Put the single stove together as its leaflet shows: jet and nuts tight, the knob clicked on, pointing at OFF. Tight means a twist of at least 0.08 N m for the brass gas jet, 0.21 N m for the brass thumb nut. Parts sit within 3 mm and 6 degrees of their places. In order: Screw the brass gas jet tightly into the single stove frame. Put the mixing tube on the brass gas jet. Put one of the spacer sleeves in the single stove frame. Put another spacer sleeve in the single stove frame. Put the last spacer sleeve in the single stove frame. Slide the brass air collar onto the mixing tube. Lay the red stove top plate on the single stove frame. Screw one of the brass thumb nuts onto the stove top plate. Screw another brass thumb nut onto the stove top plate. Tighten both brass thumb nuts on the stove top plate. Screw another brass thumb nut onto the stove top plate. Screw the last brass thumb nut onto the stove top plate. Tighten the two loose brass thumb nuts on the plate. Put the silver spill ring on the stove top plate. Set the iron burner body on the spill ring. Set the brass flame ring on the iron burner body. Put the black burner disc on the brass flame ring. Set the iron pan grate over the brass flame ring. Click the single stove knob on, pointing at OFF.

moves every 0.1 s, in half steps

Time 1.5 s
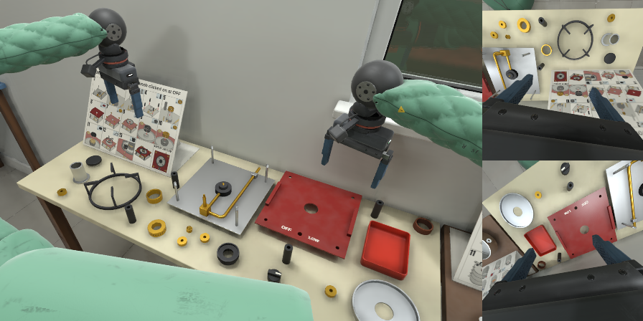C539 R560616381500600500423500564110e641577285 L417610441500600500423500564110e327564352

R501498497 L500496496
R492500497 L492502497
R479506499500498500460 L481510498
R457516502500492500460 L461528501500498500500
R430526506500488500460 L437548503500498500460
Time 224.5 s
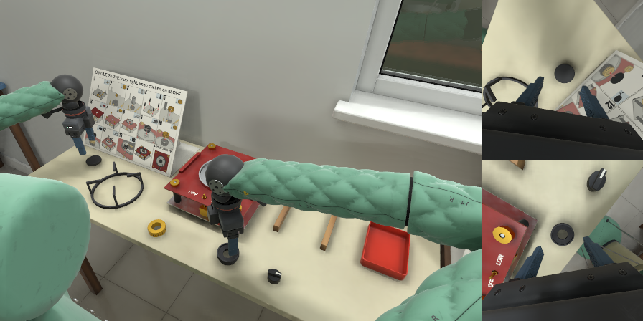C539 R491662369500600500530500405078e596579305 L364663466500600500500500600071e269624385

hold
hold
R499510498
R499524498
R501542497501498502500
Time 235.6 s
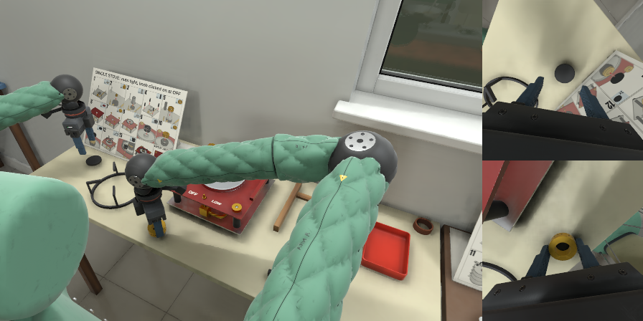C539 R438680391500600500545500411050e553587354 L364662465500600500500500600071e269624385

R501484497
R501468497
R504442500
R511418506
R526404519500504500500
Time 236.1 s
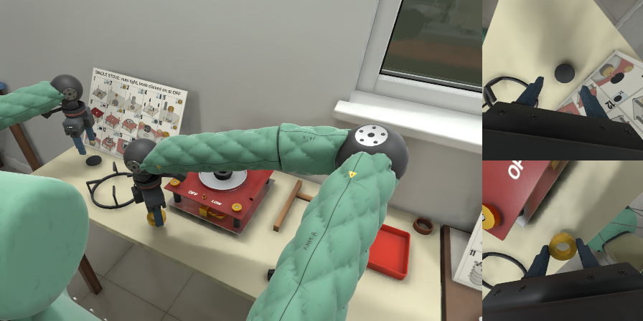C539 R440666392500600500545500410050e555581351 L364662465500600500500500600071e269624385

R544406532500512500500
R564422547500526500500
R575440557500536500500
R586460566500538500500
R589472567502536499500
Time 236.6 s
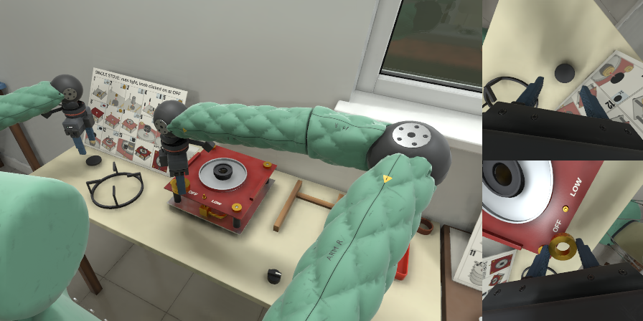C539 R459651408499600500519500402050e564574342 L364662465500600500500500600071e269624385

R589478567501536497500
R588478565501536497500
R578482558500536500500
R568486550500534500500
R556492540502524499500
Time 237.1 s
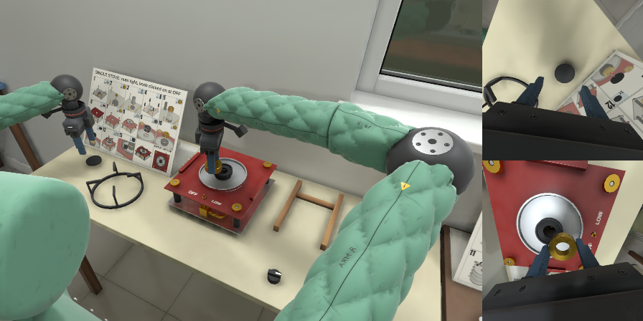C539 R480647424500600499487499401050e569573336 L364662465500600500500500600071e268624385

R540496530502510499500
R526502519502504499500
R515504508
R505502502
hold
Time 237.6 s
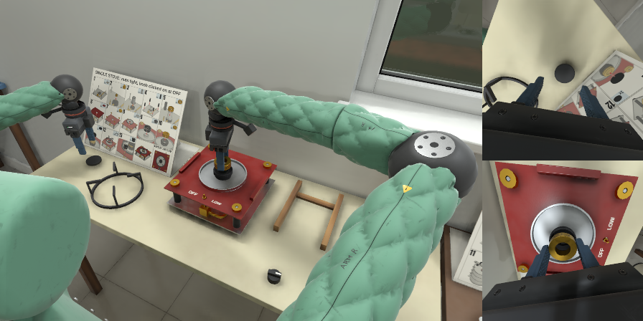C539 R485648428500600500484500401050e570575336 L364662465500600500500500600071e268624385

hold
hold
R501496497
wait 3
R501498497
R501502497
R501506497
R500506496
